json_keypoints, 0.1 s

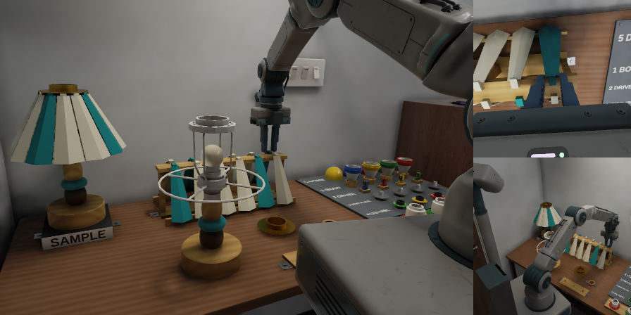R 706 89 931, 1 -1 -100, 23 -97 1, 22. Base. Camera -206 389 1157, 94 -21 -26, -21 -98 2
{"arm": {"points": [705.3, 89.6, 1050.5, 701.5, 109.6, 930.4, 711.1, 68.3, 930.7]}, "base": [0.0, 0.0, 0.000]}

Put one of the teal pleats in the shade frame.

{"arm": {"points": [705.3, 89.6, 1050.5, 703.0, 103.2, 930.4, 709.6, 74.6, 930.6]}}
